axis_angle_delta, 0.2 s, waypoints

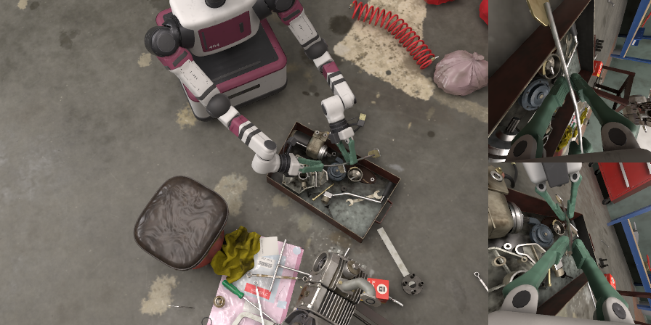R 580 135 136, 31 87 -37, 80 -3 60, 6. L 595 261 93, 86 0 -52, 49 31 81, 6. Camera 1215 -266 2072, -36 8 -93, 38 92 -7

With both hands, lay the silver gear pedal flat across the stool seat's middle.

right position: 0.0 0.0 0.0; rotation: 0.52 -0.14 0.85 0.2; gripper: 0.0
left position: 0.0 0.0 0.1; rotation: -0.02 0.97 -0.24 0.1; gripper: 2.4
